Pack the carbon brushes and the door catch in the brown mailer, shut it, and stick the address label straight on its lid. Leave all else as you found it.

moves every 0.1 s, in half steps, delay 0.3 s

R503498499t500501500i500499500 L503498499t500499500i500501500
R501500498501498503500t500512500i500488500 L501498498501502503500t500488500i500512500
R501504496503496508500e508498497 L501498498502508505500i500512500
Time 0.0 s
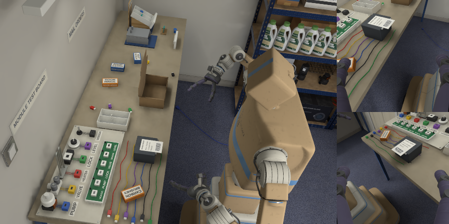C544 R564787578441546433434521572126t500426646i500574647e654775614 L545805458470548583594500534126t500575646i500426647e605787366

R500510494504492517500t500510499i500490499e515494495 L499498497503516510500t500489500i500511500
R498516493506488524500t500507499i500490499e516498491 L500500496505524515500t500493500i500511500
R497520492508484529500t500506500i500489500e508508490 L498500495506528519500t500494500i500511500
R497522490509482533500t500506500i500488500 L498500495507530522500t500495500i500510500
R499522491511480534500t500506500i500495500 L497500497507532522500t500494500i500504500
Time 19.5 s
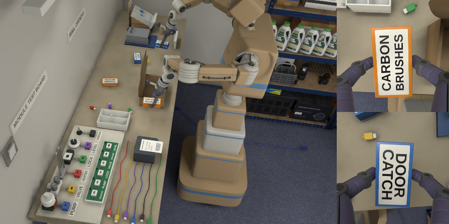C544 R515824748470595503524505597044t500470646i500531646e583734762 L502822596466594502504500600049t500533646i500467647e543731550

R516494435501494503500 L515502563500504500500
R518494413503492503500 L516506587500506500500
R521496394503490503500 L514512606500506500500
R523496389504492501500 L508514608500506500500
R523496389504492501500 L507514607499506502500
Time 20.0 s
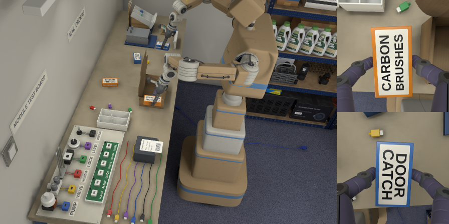C544 R516824741470595503521504598044t500470646i500531646e582734761 L503823603466594502505500600049t500533646i500467647e542731556

R521494393503492503500 L505516605501506503500
R517496415503494503500 L503512582
R513496437502494501500 L503508559
R507496464 L501502530
R503496486 L502498507502502501500
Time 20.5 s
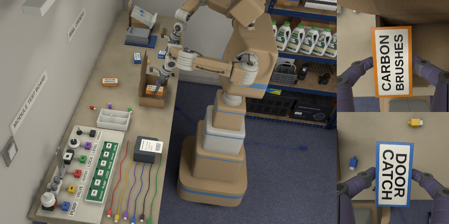C544 R520824716467594504514501599044t500470646i500531646e572734750 L505827629467594503510501599049t500533646i500467647e542737583

hold
hold
hold
hold
R503496499 L501508496
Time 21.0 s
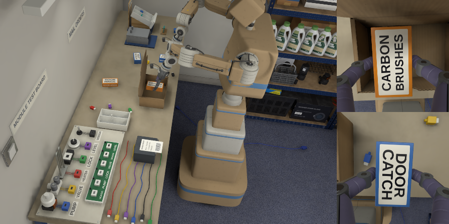C544 R522824705466594504511500599044t500470646i500531646e568734745 L505829640466594504512500599049t500533646i500467647e545739591

L500522496500498500500
L498544495
L497558497499498502500
L497568497
L499566497
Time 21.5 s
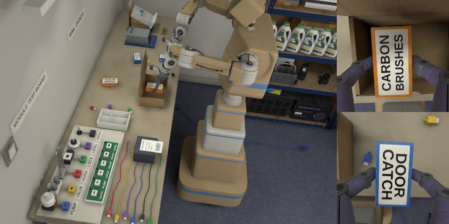C544 R522824705467594504511500599044t500470646i500531646e568734745 L505833640466594504511500599049t500533646i500467647e545741591

L501556498e517554513
L501540496t500493498i500511498
L503524497t500497500i500504500
L503508497t500501500i500499500
Lt500503500i500497500
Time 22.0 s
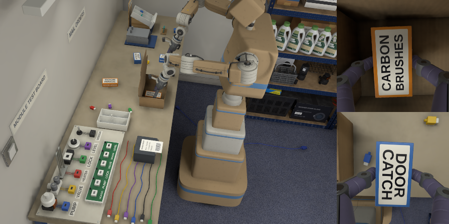C544 R522824705466594504511500599044t500470646i500531646e568734745 L504848639466594503510500599049t500533646i500467647e548753595

L503490497t500505500i500495500
L503470497t500506500i500495500
L504446495t500503500i500497500
L505422491502498501500
R501496496 L508406484502496501500
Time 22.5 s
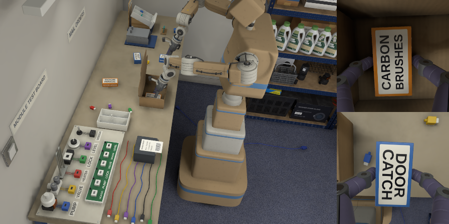C544 R522824705466594504511500599044t500470646i500531646e568734745 L504851639466594503510500599058t500537646i500463647e549756596

R499496487501500503500 L511410459506492502500
R495496473 L512418434511486504500
R486496446501500503500e476498450 L514434413516482508500
R477496421500500504500e464500426 L513444402518478509500
R471496401500500506500 L511444402520476510500
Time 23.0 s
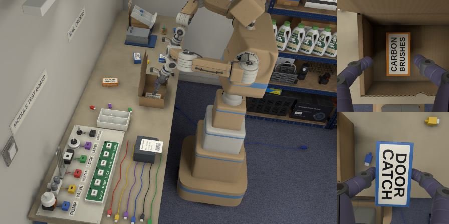C544 R522824705466594504511500599044t500470646i500531646e568734744 L505833636464593505508498600062t500540646i500461647e543743586

R468496392500498506500 L508440416520476510500t500494500i500506500
R468498392502498507500 L501434447522476510500t500488500i500512500
R467498394502498507500 L490424475524474511500t500488500i500512500
R469504401500500506500 L482416497526474510500t500488500i500513500
R473514413500500506500 L479410509526474510500t500487500i500513500
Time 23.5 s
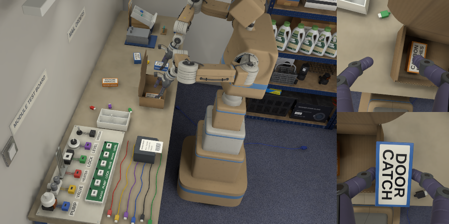C544 R514824681462593504511500599044t500470646i500531646e559735725 L507815612453587513488479597056t500536646i500464647e542734555

R481536442 L479410516528474511500t500498499i500503499
R490554470 L480412520528476511500t500494498i500508497
R495568490 L474420529529478509500t500498499i500502499
R498576499 L473430539529478509500t500494499i500507499
R499574504 L468438552531478509500t500493499i500510498
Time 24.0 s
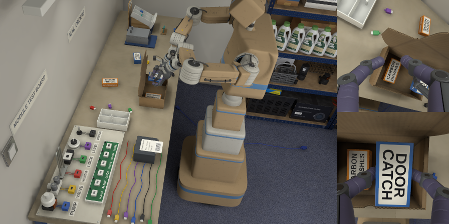C544 R506830659459591505511499599044t500470646i500531646e557740700 L501793612441578522470453583025t500521646i500479647e545726546

R500564504499498502500 L463448563533478508500t500493498i500511497e492496533
R502544505 L459460568533480508500t500502501i500498501e490504539
R503526503t500507499i500489498 L458470572535482509500t500504502i500495503e487518540
R503512503t500502500i500496500 L453486572536482507500e487532540
Rt500499500i500501500 L450498571536484507500
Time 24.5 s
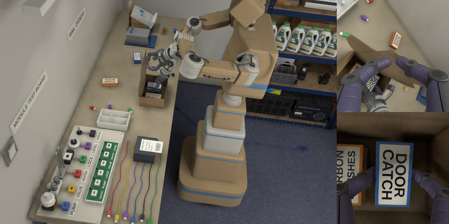C544 R505848658459591505510500600044t500470646i500531646e559753693 L492776625431566530459431559004t500512644i500491643e544721551

R504498501t500497500i500503500 L452506565532486506500
Rt500495500i500505500 L459506557530488505500
Rt500494500i500505500 L474504540519492505500
Rt500496500i500502500 L487502523511496504500
L496500511
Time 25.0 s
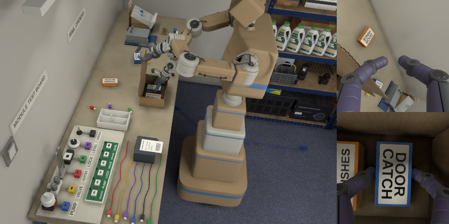C544 R505851658458591504510500600049t500468646i500533647e560756693 L479774641424554536455416532015t500516646i500485647e541728562

L501500503502500501500
hold
hold
hold
hold
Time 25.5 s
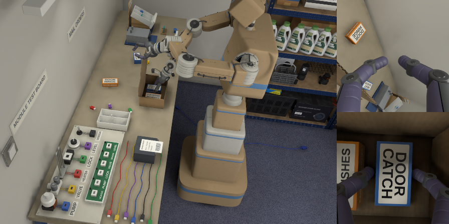C544 R505851658458591504510500600057t500463646i500537647e560756693 L475775647421549538456413521015t500516646i500485647e541732565

R503498503 L503496503
R504498506 L505494504
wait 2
L504498501
hold
R504488500
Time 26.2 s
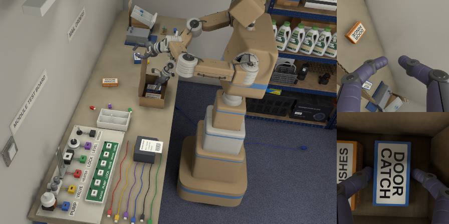C544 R505851659458591504510500600057t500463646i500537647e560756693 L475775647421549538456413521015t500516646i500485647e541732566

R506472500
R510446502 L504500506
R514420503 L507502515501500503500
R518412515497504501500 L512508524
R523416534495508502500 L514512531501500503500
R526434561492512503500t500490500i500510500 L518514530501500503500
R527454587490516503500 L523512524502500505500
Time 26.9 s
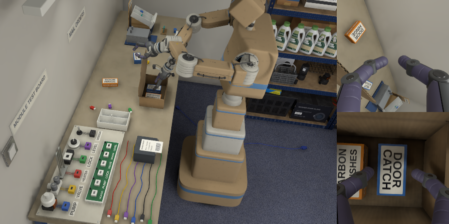C544 R506844659458591504510500600057t500463646i500537647e558749697 L475776648421549538456413521015t500516646i500485647e541733567

R529468605488518504500 L527510512502502505500
R529472609487520506500 L529510502502502505500
R526474606485520505500 L530512499502500505500i500496500
R519474601485522505500i500501500 L533512497502500505500i500493501
R504472587485524507500 L536514496504500506500i500490502
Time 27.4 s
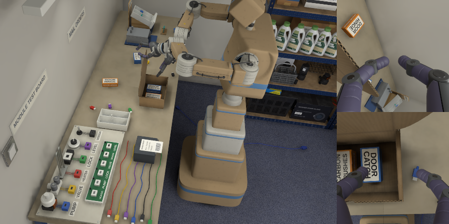C544 R512827673455589502519507598074t500454646i500544647e558738720 L479779655420545539459411520013t500516646i500487646e541736571

R482470564483524506500 L538516495503500508500i500487504
R460466543478526507500 L540518496503500508500i500485504
R443462526476528508500 L538520495503500508500i500482505
R433464513476530508500 L537526497505500508500i500479506
R430470505476530508500e492498493 L536534496503500508500i500476506
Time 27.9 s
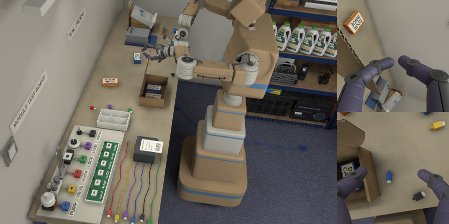C544 R515819700449586499539524589077t500453646i500547647e569736746 L488780654418540541464408517005t500516646i500495643e541738568

R431480495475528510500 L533540497504500506500i500473507
R428486488475528510500 L529542498503500508500i500474505
R432492476474528507500 L522540498503500508500
R435494467473528509500 L517540496i500491501
R448496463476524508500 L508538497502500505500i500497500
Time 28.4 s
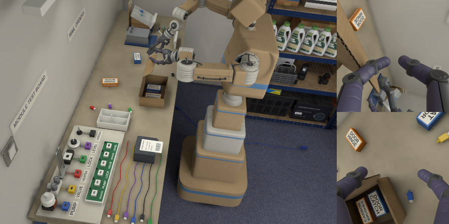C544 R497811704442581494557546568077t500453646i500547647e570736748 L497786653416534542469406515016t500516646i500484647e541742568

R460496465481518506500 L501534496i500499500
R474498473485512505500 L499526497i500501500
R489496485494506504500 L499518497i500502500
R498496493499502502500 L498506499t500514500i500486498
L498488499497500497500t500526500i500469497
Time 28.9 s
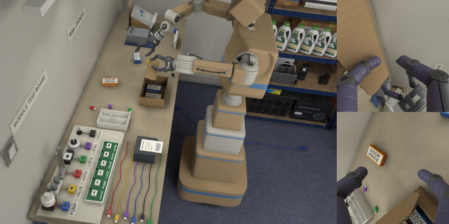C544 R482811697437577491567560544077t500453646i500547647e565741739 L500796653414530542473404513026t500516646i500474649e541738576

L496468499497500492500t500528500i500460495
R503498499 L493454495494500487500i500462495
L486442486492500486500i500469495e499532451
L480434473490500486500e501518464
L480432456489502485500i500488498e500494466
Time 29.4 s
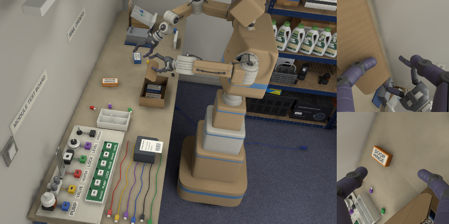C544 R479810695435575490567563538077t500453646i500547647e564742738 L499796653415532542471405514061t500540646i500462646e541739573

L482436433488502487500i500497500
L481446414485500488500i500504502
L477466402483500487500i500514504
L471484397483502487500i500517504
L465504401485502488500i500514503
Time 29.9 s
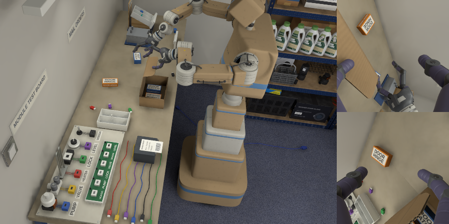C544 R479811695435575490567563538077t500453646i500547647e564742738 L494781645421546539459411523097t500547646i500433642e541741562

L460528414485502490500i500509501
L454550429485504490500
L450570440485504488500
L450580451485504488500
L453584467485504488500
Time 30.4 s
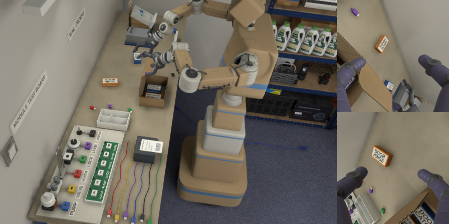C544 R479810694435575490567563538077t500453646i500547647e564742738 L485780620427560533451420535080t500547646i500451647e544737543

L460586487485504488500
L471576504488504491500
L484560515491502495500
L492538514494502498500
hold
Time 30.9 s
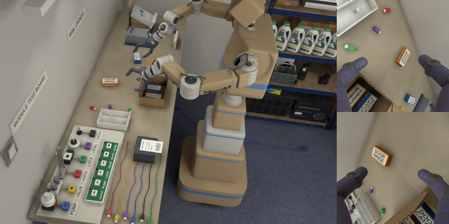C544 R479810694435575490567563539077t500453646i500547647e564742738 L472801609436572527444432548078t500547646i500453646e545745543

L504502501500500500500
hold
hold
L502496501
hold
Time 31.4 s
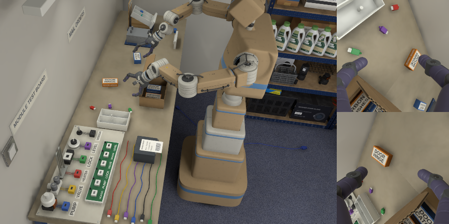C544 R479810695435575490567563538077t500453646i500547647e564742738 L469811611438575524443436552078t500547646i500453646e544748548

R503498499
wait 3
R504496495 L506496502
R504496491 L507496505498500499500
R503496486 L507496511
R504496482 L508496514
R505496481 L510496514
